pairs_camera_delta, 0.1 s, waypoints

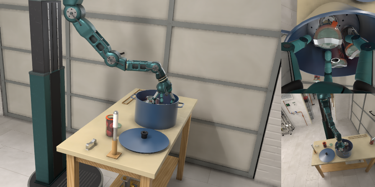R 136 58 1800, -8 85 52, -90 -29 34, 69, tips 0 -58 153, 50 29 153, -11 6 144. Base. Camera 793, 7 -94 -33

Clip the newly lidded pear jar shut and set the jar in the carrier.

position x=+2 y=-29 z=-10 rotation rx=+0.0 ry=-0.1 rz=+0.3 grip=+1 thumb thumb_x=+0 thumb_y=+0 thumb_z=+0 index index_x=+0 index_y=+0 index_z=+0 middle middle_x=+0 middle_y=+0 middle_z=+0 | base forward=+0 left=+0 turn_left=+0.0
